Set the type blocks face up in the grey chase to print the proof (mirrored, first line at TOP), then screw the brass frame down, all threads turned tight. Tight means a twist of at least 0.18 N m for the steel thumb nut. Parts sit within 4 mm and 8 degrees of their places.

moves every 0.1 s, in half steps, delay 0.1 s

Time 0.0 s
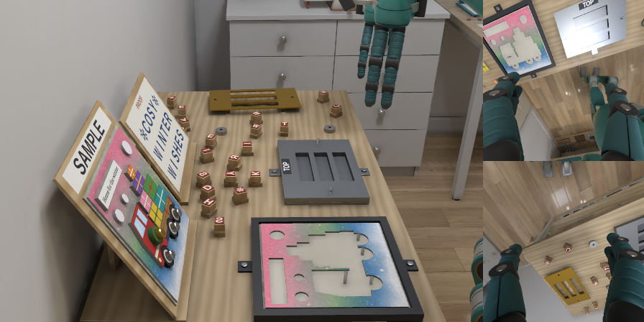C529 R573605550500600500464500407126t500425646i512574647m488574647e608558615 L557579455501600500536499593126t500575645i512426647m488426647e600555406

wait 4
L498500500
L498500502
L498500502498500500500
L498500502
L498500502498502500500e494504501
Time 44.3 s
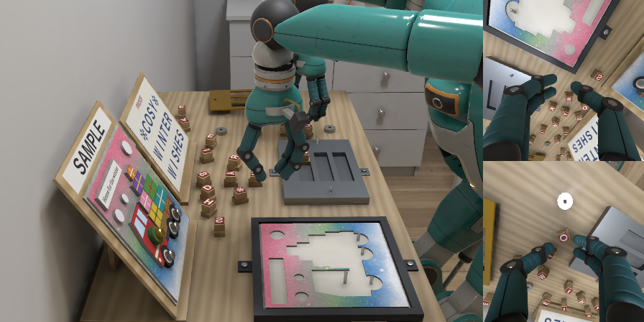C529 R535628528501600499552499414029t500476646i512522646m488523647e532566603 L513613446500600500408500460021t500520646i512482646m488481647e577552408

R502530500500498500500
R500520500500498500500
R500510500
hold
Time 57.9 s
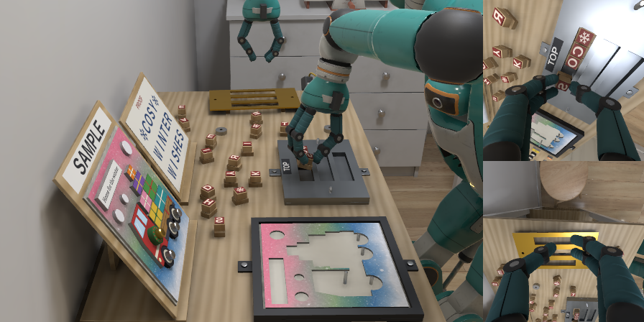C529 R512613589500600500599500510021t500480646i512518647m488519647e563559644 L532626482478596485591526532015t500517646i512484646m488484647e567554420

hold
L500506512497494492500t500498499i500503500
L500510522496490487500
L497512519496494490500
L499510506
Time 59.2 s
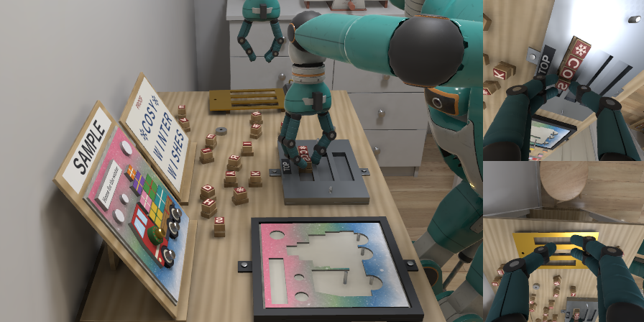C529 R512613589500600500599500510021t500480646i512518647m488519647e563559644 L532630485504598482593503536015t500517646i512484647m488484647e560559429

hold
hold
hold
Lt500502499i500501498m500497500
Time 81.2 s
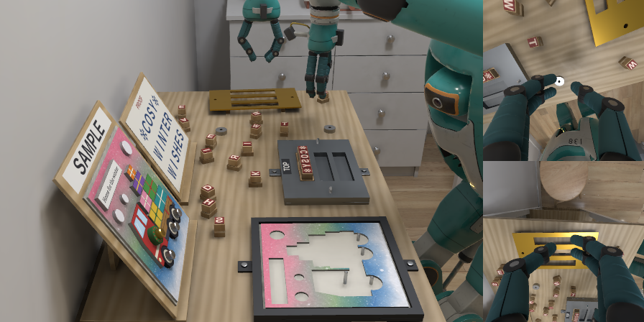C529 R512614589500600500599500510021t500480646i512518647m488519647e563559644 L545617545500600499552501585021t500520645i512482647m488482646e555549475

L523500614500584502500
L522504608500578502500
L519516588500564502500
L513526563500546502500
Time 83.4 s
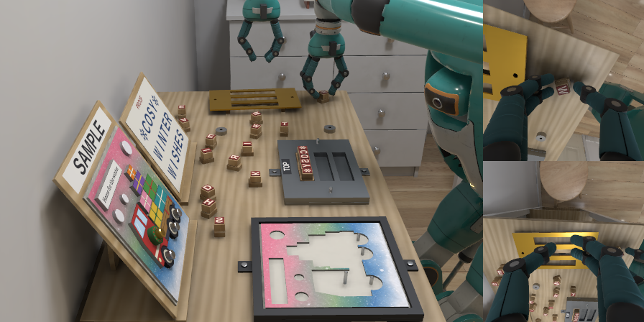C529 R512614589500600500599500510021t500480646i512518647m488519647e563559644 L551633576499600499597501525029t500524645i512478647m488478646e561563503

Lt500495500i500505500m500504500
hold
Li500505500m500504500
Lt500496500i500504500m500504500
Lt500494498i500505498m500504499
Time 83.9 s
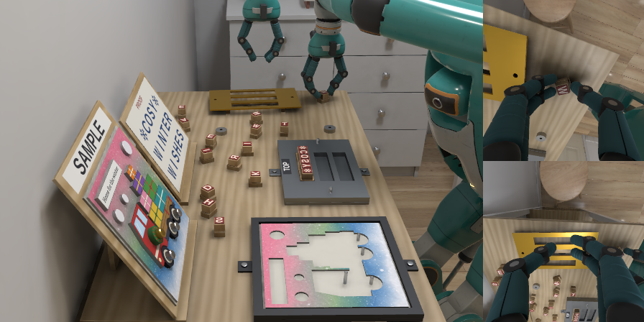C529 R512614589500600500599500510021t500480646i512518647m488519647e563559644 L551633576499600499597501525018t500518645i512484647m488483646e561563503

Lt500498500i500501500m500502500
Lt500496499i500504499m500503499
Lt500493498i500506498m500506498
Lt500490496i500508497m500508497
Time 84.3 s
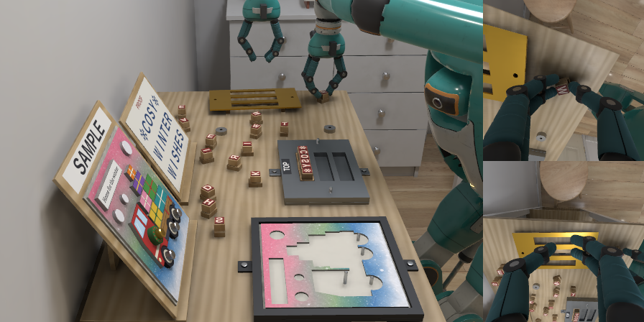C529 R512614589500600500599500510021t500480646i512518647m488519647e563559644 L551633576499600499597502525013t500515645i512487646m488483646e561563503

Lt500493497i500505498
L500490500t500495498i500502500m500507498
L500470500t500498500i500499501m500506499
L502446498500498500500t500499500i500498501m500505499
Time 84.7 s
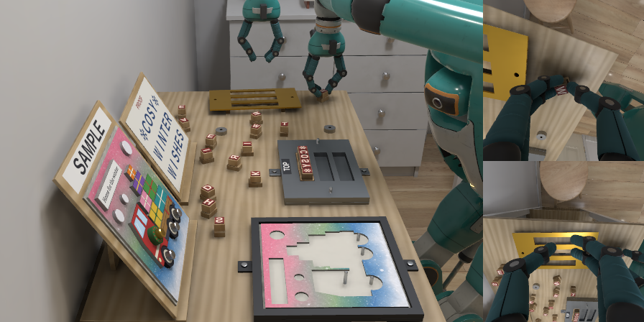C529 R512614589500600500599500510021t500480646i512518647m488519647e563559644 L551628576499600499597502525010t500514645i512491644m488483647e562562503

L501428492500492500500t500499500i500497501
L499436468500472502500t500499500i500497501m500503499
L493458434501442504500t500501500i500497501
L489480411503420506500m500502499e477456411
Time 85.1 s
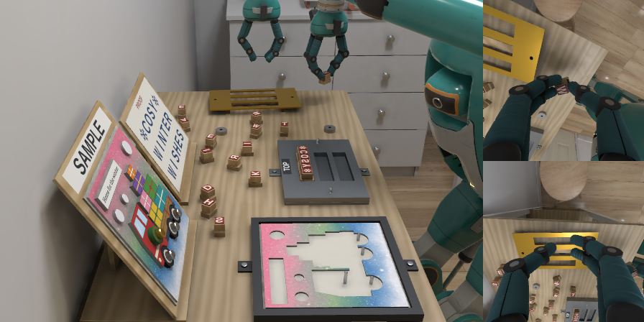C529 R512614589500600500599500510021t500480646i512518647m488519647e563559644 L550617569497600499588503547013t500515645i512489645m488483647e560553495

L488494405503414506500i500498501e482460406
L489500402503412506500e489464411
L489502402505412505500t500498499e494468408
L488500405507412505500i500501500m500502500e501468411
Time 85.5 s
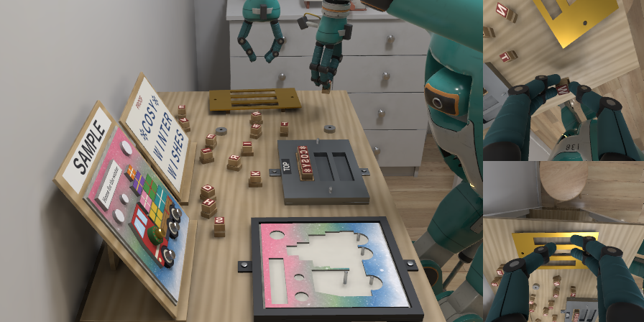C529 R512614589500600500599500510021t500480646i512518647m488519647e563559644 L548616548492600499542504591014t500516645i512487646m488483646e557544474

L487500403507410505500e507470412
L487500403509410505500t500498499m500503499e514470414
L490500404509412505500t500498500e520470415
L489500402509412505500
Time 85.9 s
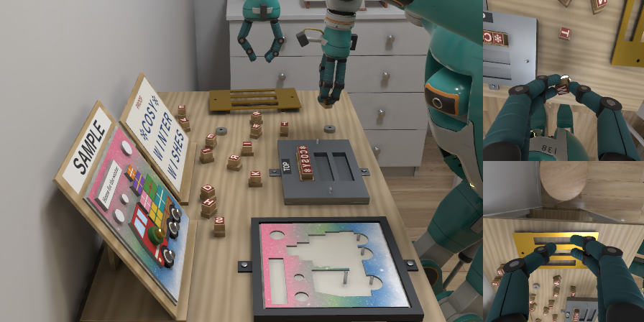C529 R512614589500600500599500510021t500480646i512518647m488519647e563559644 L545616524487599499468497595013t500516645i512488646m488484646e560537454

L488500405511414504500
L488500405511414506500t500499500i500499500
L487500403511412506500m500502500
L489514415513422504500e533494431
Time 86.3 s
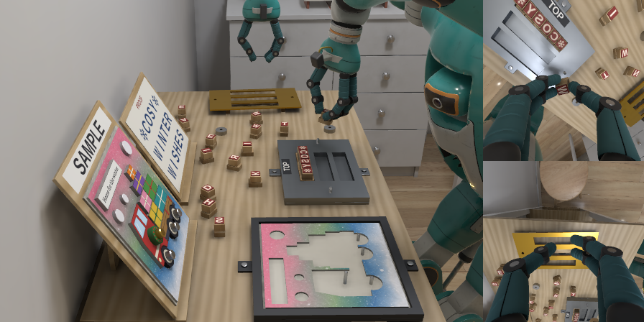C529 R512614589500600500599500510021t500480646i512518647m488519647e563559644 L542617502483599499418486555014t500516645i512488646m488483646e567534436

L493538436511442502500t500499500m500501500
L495548460507462503500
L497542482
L497524496t500500499i500499500
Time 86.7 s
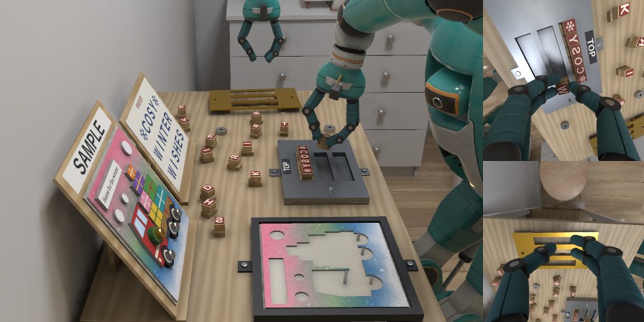C529 R512614589500600500599500510021t500480646i512518647m488519647e563558644 L541625495482598499408483534014t500516646i512487646m488483647e569537428

L500512502498500500500
hold
Lt500499500
Lt500496500i500502500m500503499
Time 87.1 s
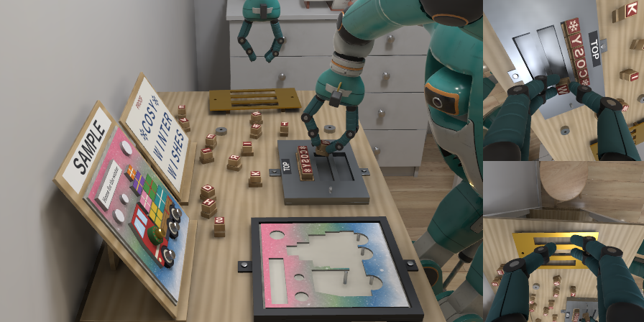C529 R512614589500600500599500510021t500480646i512518647m488519647e563558644 L541626495482598499408483534015t500517645i512486646m488483647e568538429

Lt500495498i500503499m500505498
Lt500496498
Lt500497499i500501500m500504499
Lt500499500m500503499
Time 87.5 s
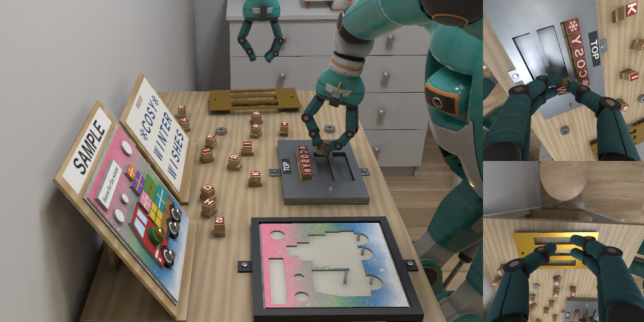C529 R512614589500600500599500510021t500480646i512518647m488519647e563558644 L541626495482598499408483534012t500515645i512489646m488484646e568538429

L497502505500500498500
L494504513499502494500t500499500i500499500m500502499
L494508513499504492500t500499500
L497508507m500502500
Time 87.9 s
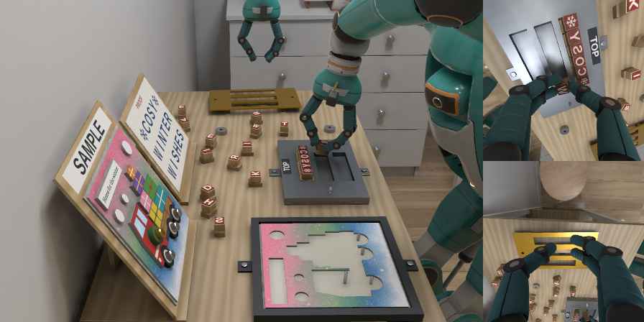C529 R512614589500600500599500510021t500480646i512518647m488519647e563558644 L540627497485599498408487536013t500516645i512488646m488483646e566539431

L500508502500500498500t500499500
L504506499500500498500i500499501
L502504500500500490500
L494502499500500476500
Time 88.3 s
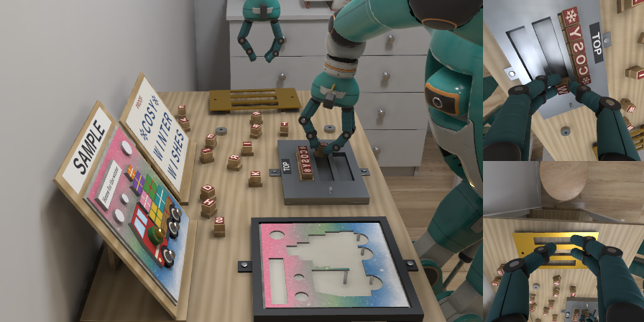C529 R512613589500600500599500510021t500480646i512518647m488519647e563558644 L541629497489599498407490536014t500516646i512487646m488484647e565540432

L492502501500500474500
L494504503501500482500
L496506503500500490500m500501500
L498506502500500498500
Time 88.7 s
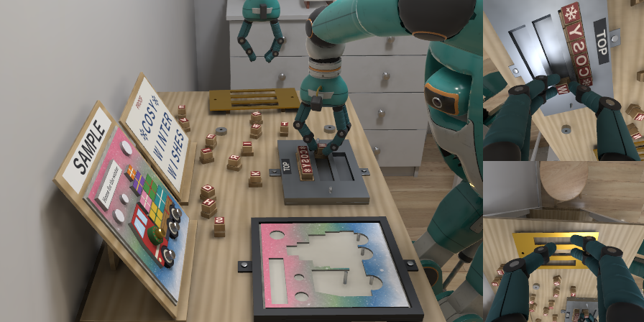C529 R512614589500600500599500510021t500480646i512518647m488519647e563558644 L540629498504600498407504536014t500516646i512487647m488483647e563544433

L501504504t500499500
L500502502
hold
hold
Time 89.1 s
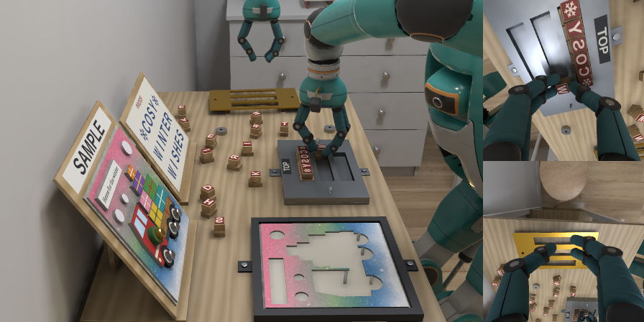C529 R512614589500600500599500510021t500480646i512518647m488519647e563558644 L540630498503600498407504536014t500516646i512487647m488483647e563545433

hold
Rt500496500i500504500m500504500 Lm500501500
Lt500500499m500501500
Lt500502500i500498500m500498500
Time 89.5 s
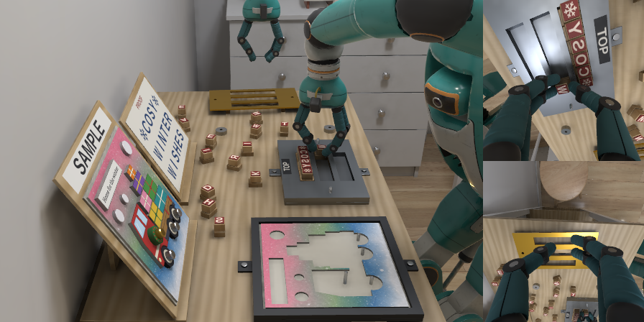C529 R512614589500600500599500510026t500478646i512521647m488521647e563558644 L540630498503600498407503536015t500516646i512487647m488483647e563545433

Lt500503500i500497500m500497500
Lt500504500i500496500m500496500
Li500496500m500499500
hold
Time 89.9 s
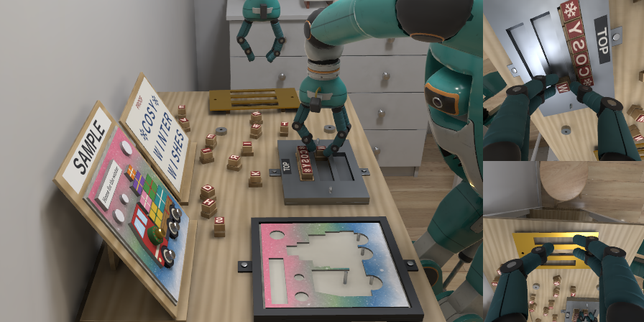C529 R512614589500600500599500510029t500476646i512522647m488522647e563558644 L540630498503600498407504536021t500519645i512483647m488480647e563545433

hold
R496500490 L500490500t500502501
R491502473 L500472500e510480498
R483502448500500502500 L494450491500494502500
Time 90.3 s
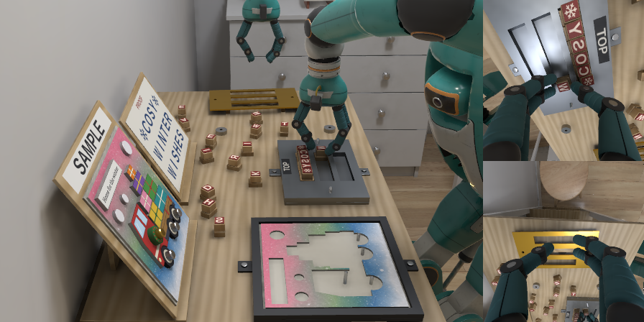C529 R511614585500600500600500510029t500476646i512522647m488522647e561559642 L540626498503600498407503535023t500521646i512482647m488480647e564543433

R476502421499500504500 L485434474500480502500t500499500
R469502400 L472440446500460500500
R465504388499500504500e424512424 L457466414500438500500m500501499
R464504382497500505500e429510415 L445486394500426502500
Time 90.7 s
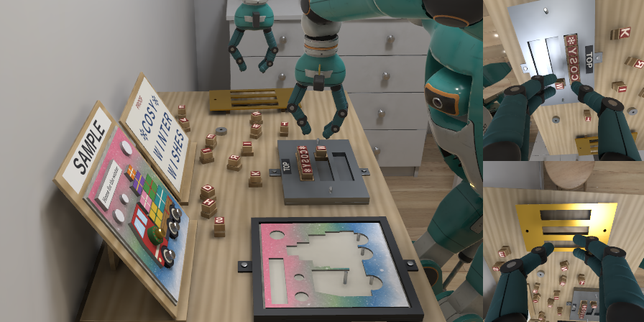C529 R504614563497600499599503510029t500476646i512522647m488522647e546563629 L532615484502600499400502500022t500520646i512482647m488481647e571538425

R463504380497500505500e436510411 L442494388500422502500
R464506382497500505500 L445496390500420502500
R461504381497500507500 L442494388500418502500
R464502382 L446494398500426502500e517502479
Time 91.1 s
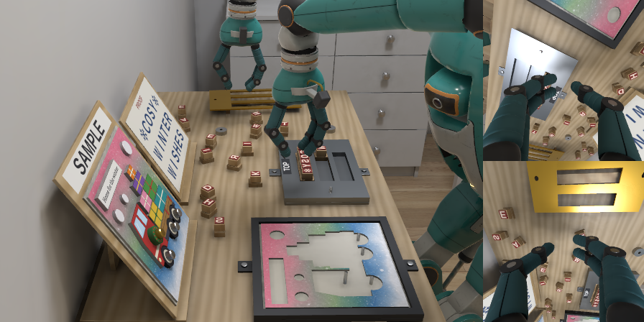C529 R496615537494600497599507510029t500476646i512522647m488522647e533565608 L520614459501600501418501443022t500520646i512482647m488482646e577540415

R464504382499500504500 L455496412498436500500
R464504382497500507500 L467496435498452500500
R464506382 L478498457500468500500
R465510392497500505500 L488498476500482502500
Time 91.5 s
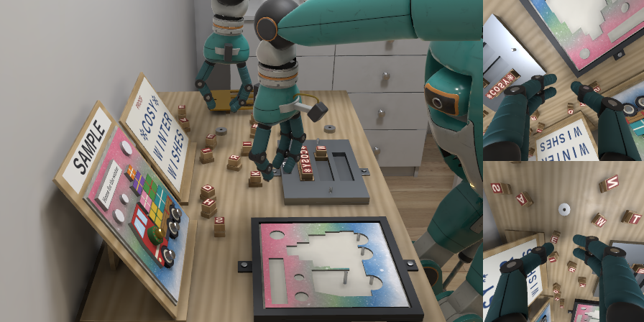C529 R488616511491600496599509510029t500476646i512522647m488522647e528567582 L513613447501600501441501420021t500520646i512482647m488482646e579540413

R471522412497500505500e501506409 L494500491
R480528443
R487528474
R492522491 L500500502
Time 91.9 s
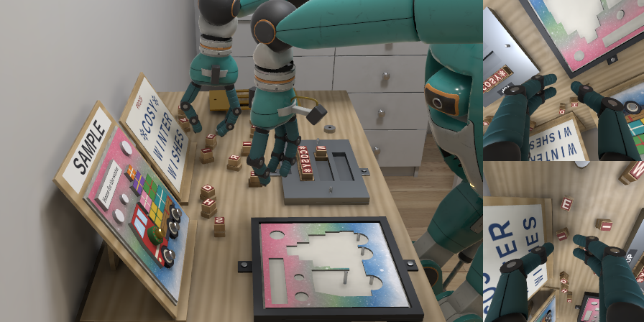C529 R484622500490599495599511510029t500476646i512522647m488522647e528569568 L513614446500600500442500419021t500520646i512482647m488482646e579540413

hold
hold
hold
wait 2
R500514500
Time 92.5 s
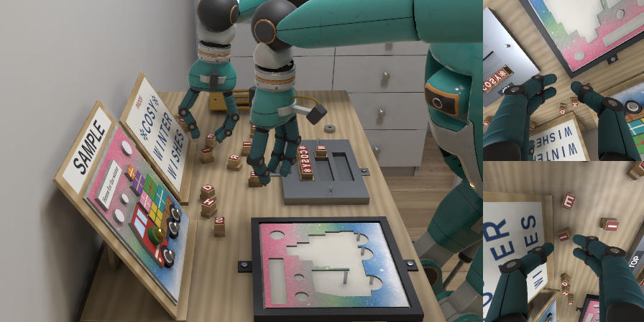C529 R484623500489599495599511510029t500476646i512522647m488522647e528570567 L513614446500600500441500419021t500520646i512482647m488482646e579540413

R498528498
R498538498500498502500
R496536499
R496530499
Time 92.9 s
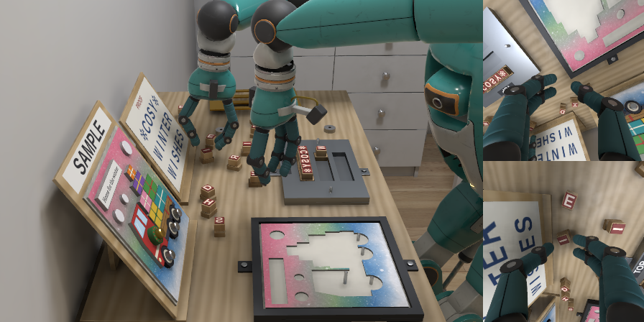C529 R483630500489599495599512511029t500476646i512522647m488522647e528574567 L513614446500600500441500419021t500520646i512482647m488482646e579540413

R498520498
hold
R500504500
hold
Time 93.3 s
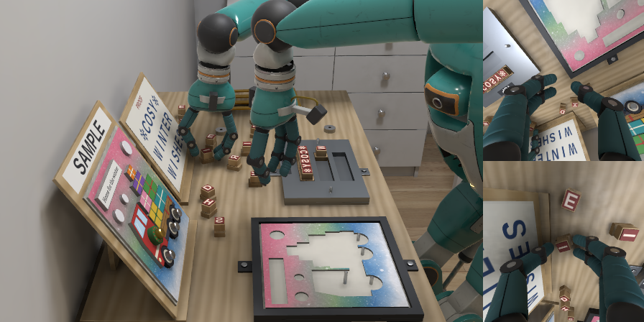C529 R483632500489599495599512511029t500476646i512522647m488522647e528575567 L513614446500600500441500419021t500520646i512482647m488482646e579540413

R500500500
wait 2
Rt500506500i500494500m500495500
hold
Rt500506500i500494500m500495500
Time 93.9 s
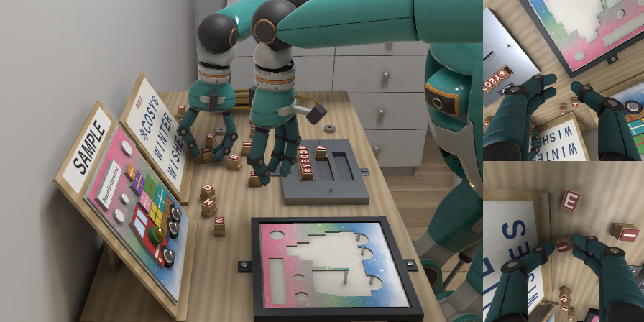C529 R483633500488599495599512511020t500481646i512518647m488519647e528575567 L513614446500600500441500419021t500520646i512482647m488482646e579540413

Rt500503499i500497499m500498499
Rt500509497i500492497m500493498
Rt500501500i500499499m500498500
R500490500i500498499m500501500
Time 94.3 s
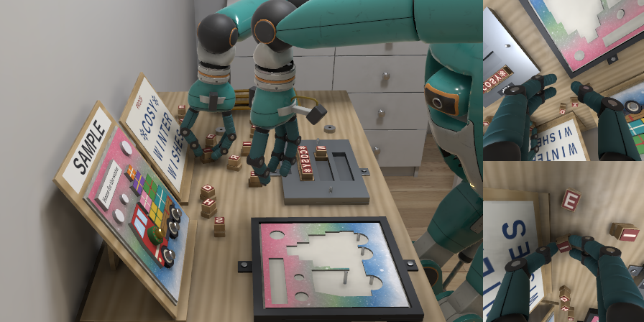C529 R483632500489599495599512511015t500484645i512517647m488515646e528575567 L513614446500600500441500419021t500520646i512482647m488482646e579540413

R502472502t500502499i500495498m500501500
R509452503t500506498i500493498m500498499
R515436504500502500500i500494498
R538440498500506502500m500497499e500462514
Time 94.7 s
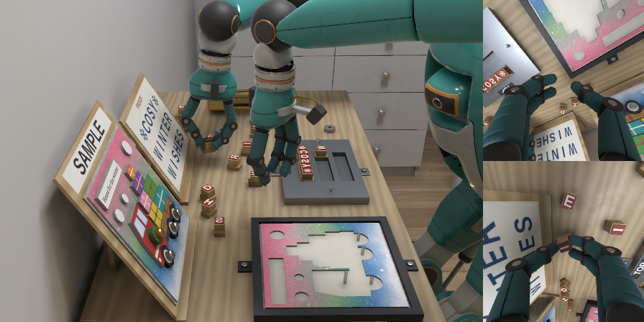C529 R486621500488599495599512509013t500485645i512516646m488514645e528571568 L513614446500600500441500419021t500520646i512482647m488482646e579540413

R573456490501516506500e502464524
R601474485500522510500t500504499i500494499m500499500
R615490482500526510500t500503499i500495499m500500501
R620502479498528511500t500502499m500501501
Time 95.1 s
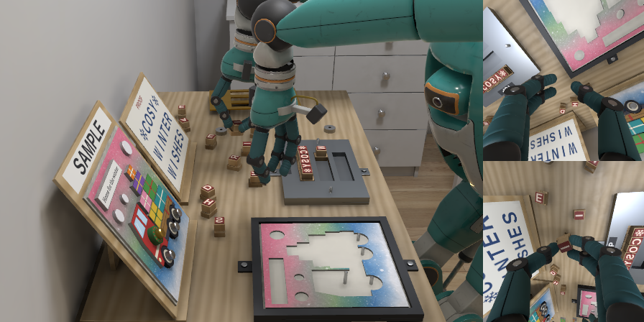C529 R504617497481598497598519495012t500485645i512517647m488513645e528565573 L513614446500600500441500419021t500520646i512482647m488482646e579540413

R620500479498528511500t500501500i500496499m500502501
R622500479498528511500e506480464
R622502479496528511500t500501500i500497499m500502500
R604516482496524511500t500500499m500502500
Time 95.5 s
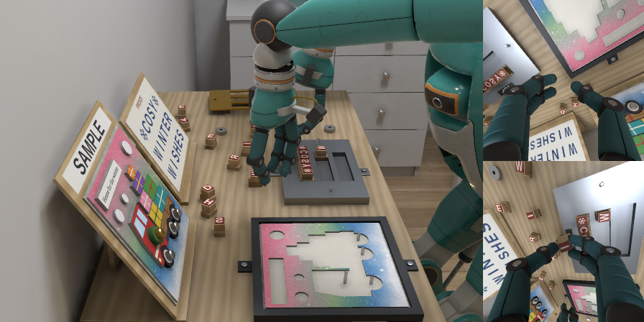C529 R534617493470595499592529473014t500484646i512516647m488515646e529562566 L513614446500600500441500419021t500520646i512482647m488482646e579541413

R571538488497516507500
R539548493498510502500
R516540497t500502500i500497499
R504524499t500506498i500494498m500497499
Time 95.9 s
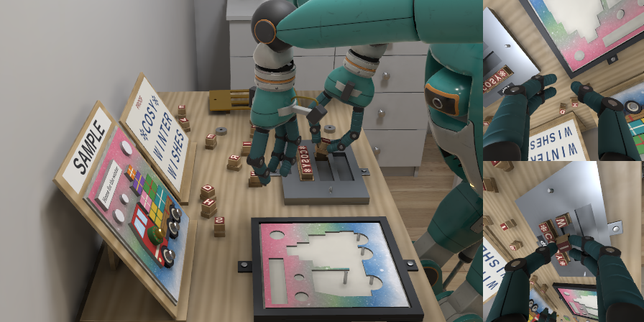C529 R541626491468595501589531467015t500483645i512516647m488516646e530566559 L513614446500600500441500419021t500520646i512482647m488482646e579540413

R500510500t500509497i500492497m500494498
Rt500508497
Rt500505499i500493498m500498500
Rt500503499i500494498m500501501
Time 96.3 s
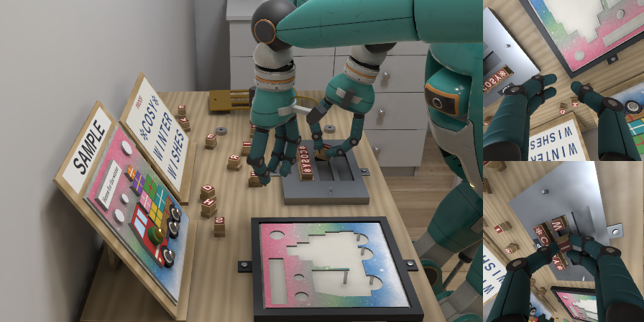C529 R541626491468595500589531467011t500486645i512516647m488511644e530566559 L513614446500600500441500419021t500520646i512482647m488482646e579540413

Rt500502500m500502501
Rt500501500i500495499m500503501
Rt500501500i500496499
Rt500501500i500497499m500503501
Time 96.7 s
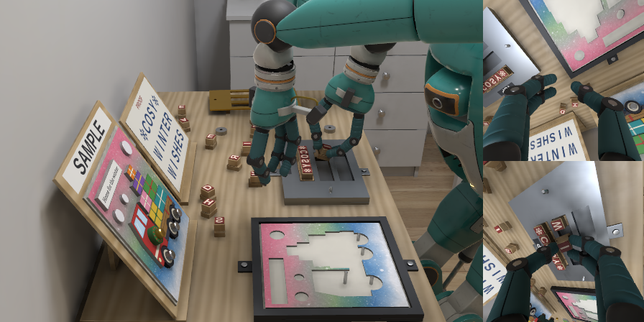C529 R541626491468595500589530467014t500484645i512516647m488514646e530566559 L513614446500600500441500419021t500520646i512482647m488482646e579540413

R497502505499502492500t500500499
R490508514494504479500
R489510518492506477500m500501500
R494510511t500501500
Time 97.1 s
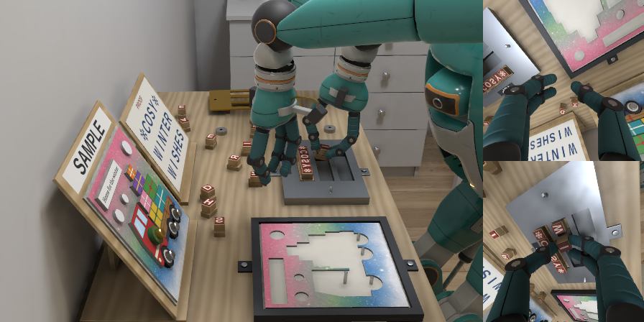C529 R540628494479598498591519464015t500483645i512516647m488515646e528569566 L513614446500600500441500419021t500520646i512482647m488482646e579541413

R500508502499500496500t500504499i500496498m500499499
R504506499501498496500t500507498i500494498m500497499
R502504500500500488500
R496502501500500476500t500505498
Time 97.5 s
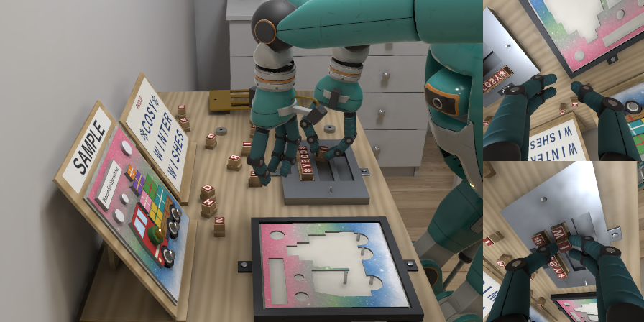C529 R540629494487599498592512464013t500485645i512516647m488513645e528571567 L513614446500600500441500419021t500520646i512482647m488482646e579540413

R492502501500500474500t500503499i500495498
R494504501499500482500t500502499m500501500
R496506501t500501500i500496499
R498506502
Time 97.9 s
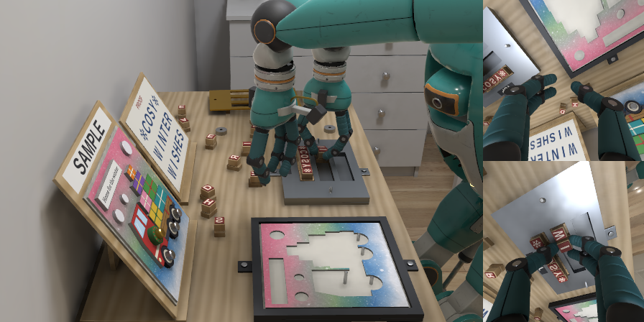C529 R539630494498600497593501464014t500484645i512516647m488514645e528574569 L513614446500600500441500419021t500520646i512482647m488482646e579540413

Ri500495499
R500502502t500503499
hold
Ri500496499
